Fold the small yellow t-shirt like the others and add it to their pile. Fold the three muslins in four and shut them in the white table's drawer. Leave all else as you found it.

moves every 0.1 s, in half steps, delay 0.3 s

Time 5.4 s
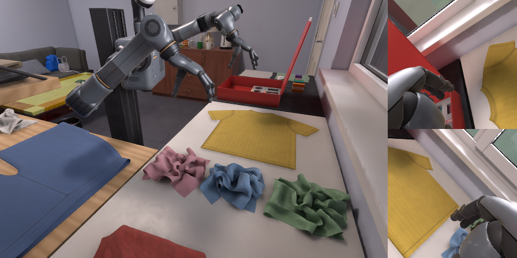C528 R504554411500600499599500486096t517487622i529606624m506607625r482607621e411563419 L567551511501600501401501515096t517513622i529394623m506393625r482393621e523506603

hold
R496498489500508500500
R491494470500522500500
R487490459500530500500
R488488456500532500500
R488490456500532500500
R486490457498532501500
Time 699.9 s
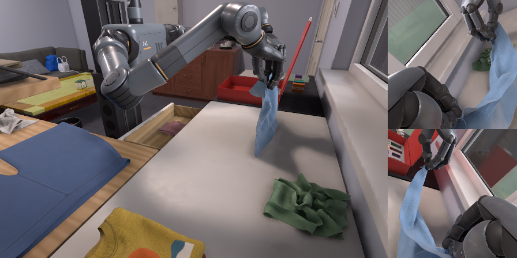C528 R562542407512599506587486546000t515552618i524552623m506558626r487550621e458542388 L584542457506599486458516589000t516449619i524444624m506442625r487448621e543519570

R531478509501508497500 L533480513
R531476509501508497500 L532476511
R531478509501508497500 L532476511499498498500
R528478509501508497500 L531478512
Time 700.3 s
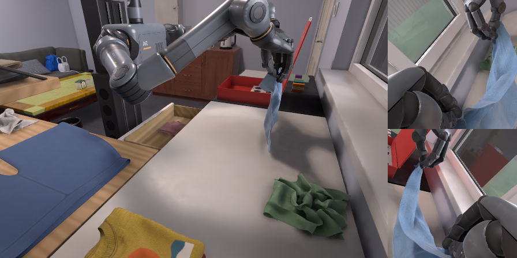C528 R569537409514599506590485541000t515552618i524552623m506558626r487550621e465539390 L591537460507599485457516589000t516449619i524444624m506442625r487448621e543517569

R518486506501506497500 L519488508
L505496501
hold
hold
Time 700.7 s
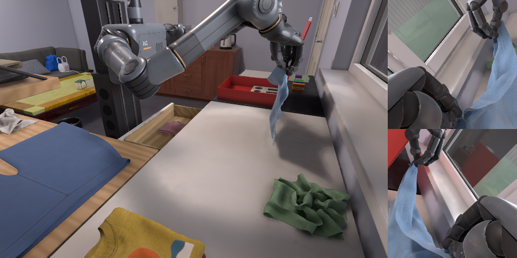C528 R575533411516599506592483536000t515552618i524552623m506558626r487550621e470536392 L597533462507599485457517589000t516449619i524444624m506442625r487448621e543515567

hold
hold
hold
L500500500498500501500
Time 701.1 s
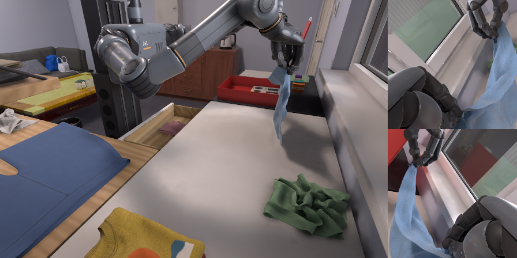C528 R575533411516598506592483535000t515552618i524552623m506558626r487550621e469537392 L597533462508599485457517589000t516449619i524444624m506442625r487448621e543515567

hold
hold
hold
hold
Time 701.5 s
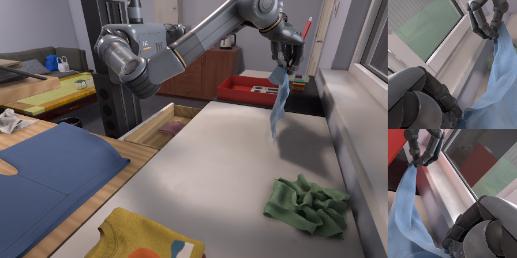C528 R575533411516598506592483536000t515552618i524552623m506558626r487550621e469537392 L597533462507598484457517588000t516449619i524444624m506442625r487448621e543516567

hold
hold
hold
hold
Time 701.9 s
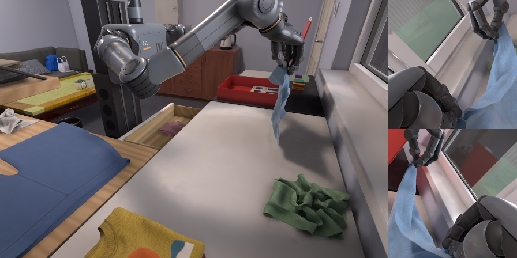C528 R575533411516598506592483536000t515552618i524552623m506558626r487550621e469537392 L597533462507598484457517588000t516449619i524444624m506442625r487448621e543516567

hold
hold
hold
hold
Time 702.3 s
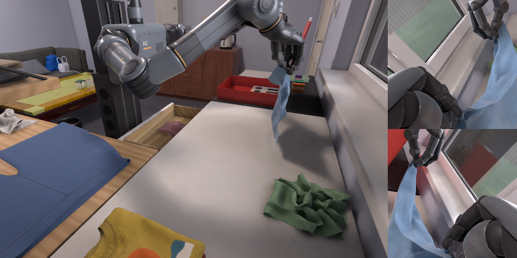C528 R575533411516598506592483536000t515552618i524552623m506558626r487550621e469537392 L597533462507598484457517588000t516449619i524444624m506442625r487448621e543516567

hold
hold
hold
hold
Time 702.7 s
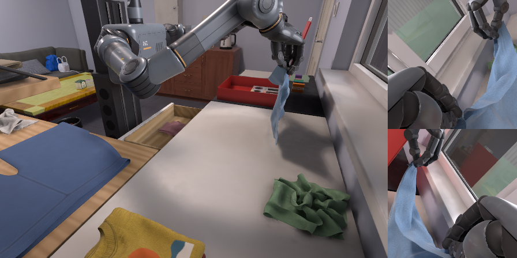C528 R575533411516598506592483536000t515552618i524552623m506558626r487550621e469537392 L597533462507598484457517588000t516449619i524444624m506442625r487448621e543516567

hold
hold
hold
hold
R502502496 L502500503
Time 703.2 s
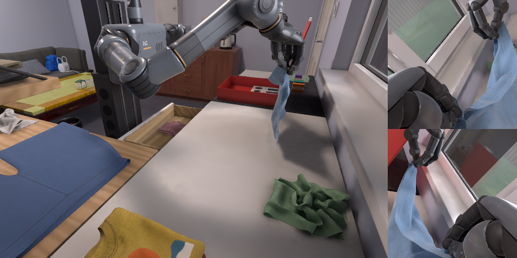C528 R575533411516598506592483536000t515552618i524552623m506558626r487550621e469537392 L597533462507598484457517588000t516449619i524444624m506442625r487448621e543516567

R505504492 L503504505
R506504494 L505506504
R506504494 L505506504
R505506492 L505504504
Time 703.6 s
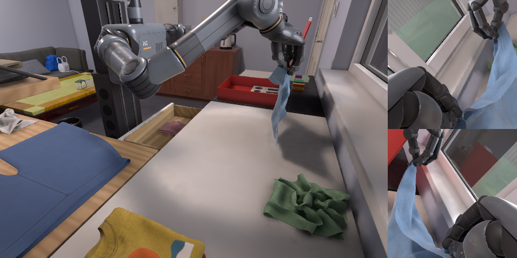C528 R575534410516598506592483536000t515552618i524552623m506558626r487550621e470537392 L598533463507598484457517588000t516449619i524444624m506442625r487448621e543516568

R505506492498500501500 L503504505
R505504492 L502504503
R504504495 L502506503
R494512501 L494512506500498500500
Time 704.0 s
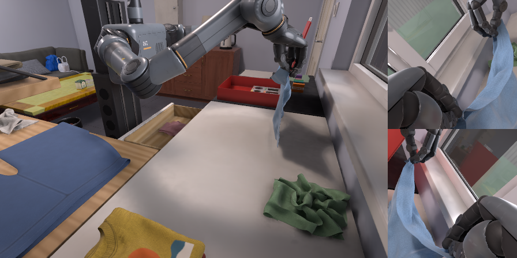C528 R576535408516599506592483536000t515552618i524552623m506558626r487550621e470537393 L599535463507598484457517588000t516449619i524444624m506442625r487448621e543516568

R483520506 L483518510
R477522509 L478522511
R477522509501502502500 L477522509
R477522509499502503500 L478524511
